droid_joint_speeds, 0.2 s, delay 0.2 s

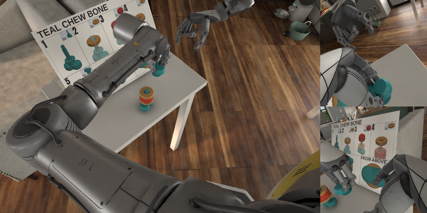R joints 95 45 -136 73 -136 -41 -66, 651 -143 147, -35 65 -67, 88 47 0, 37, tips 13 14 134, 17 87 136, 7 47 80, -11 43 71. L joints 56 35 -63 98 68 -55 -4, 634 -4 108, 0 0 -100, -30 95 0, 26, tips 15 -28 134, 25 -69 136, 7 -70 135, -11 -47 60. Torso joints 725. Base. Camera 179 313 691, 43 -33 -84, -53 -84 6

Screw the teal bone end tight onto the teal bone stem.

[0.00, 0.00, 0.00, 0.00, 0.00, 0.00, 0.00, 0.72, 0.001, 0.020, 0.000, 0.002, -0.038, -0.002, 0.000, -0.003, -0.006, 0.000, -0.001, -0.007, -0.17, 0.02, 0.10, 0.31, -0.71, -0.29, 0.98, 0.89, 0.000, 0.000, 0.000, 0.000, 0.000, 0.000, 0.000, 0.000, 0.000, 0.000, 0.000, 0.000, 0.000, 0.000, 0.000, 0.00]
